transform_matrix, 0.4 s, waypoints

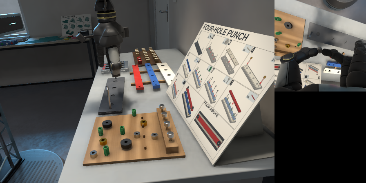R 642 -106 129, -1 5 -100, -31 95 5, 11, tips 0 -19 157, 30 114 166, 0 15 160, -30 114 166. Base. Camera 768 -801 360, -7 91 -40, 100 4 -8
matrix: -0.952 -0.306 -0.007 0.642 -0.306 0.951 0.046 -0.106 -0.008 0.046 -0.999 0.129; gripper: 0.011; thumb: 0.000 -0.019 0.157; index: 0.030 0.114 0.166; middle: 0.000 0.015 0.160; ring: -0.030 0.114 0.166
base: 0.000 0.000 0.000

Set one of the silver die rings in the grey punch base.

matrix: -0.995 -0.096 0.001 0.603 -0.096 0.994 0.051 0.038 -0.005 0.051 -0.999 0.078; gripper: 0.007; thumb: 0.000 -0.017 0.157; index: 0.030 0.113 0.166; middle: 0.000 0.013 0.158; ring: -0.030 0.113 0.166
